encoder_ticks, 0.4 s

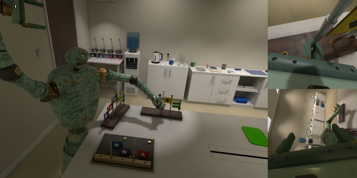R joints 153 42 -35 61 -94 127 -154, 207 -246 894, 25 95 -21, 46 -31 -84, 110. L joints 72 60 -91 65 68 -89 -40, 493 646 79, 1 71 -71, 100 -1 0, 9. Torso joints 309. Base. Camera 1088 -682 901, -53 75 -40, 80 59 3
3792,2524,1646,2748,975,3488,291,110,2871,2731,1009,2791,2816,1033,1589,9,309,0,0,2048

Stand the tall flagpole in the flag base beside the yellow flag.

3791,2523,1646,2748,974,3487,291,110,2856,2715,1006,2766,2804,1057,1586,0,309,0,0,2048
